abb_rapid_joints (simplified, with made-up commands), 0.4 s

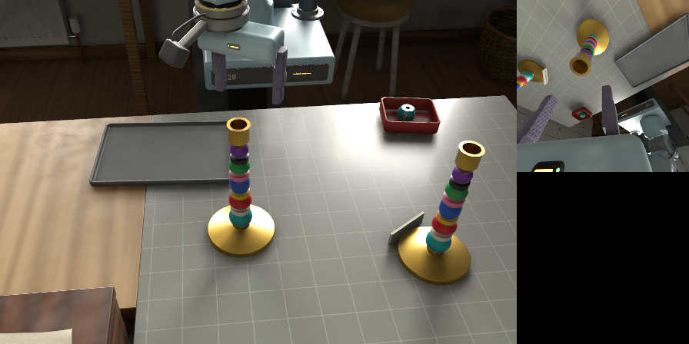R joints -14 48 -52 56 1 108 147, 679 -74 268, 0 0 -100, -47 -88 0, 72. Torso joints 450. Camera 1293 -91 656, -74 8 -67, 10 100 0
MoveAbsJ [-14.2,48.5,-51.7,55.7,1.4,108.4,146.9], v10, fine, tool0;
g_MoveTo 72.0;
Set_torso [449.7];

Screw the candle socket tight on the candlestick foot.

MoveAbsJ [-21.2,38.3,-53.1,71.1,-1.8,102.0,147.9], v200, fine, tool0;
Set_torso [448.9];
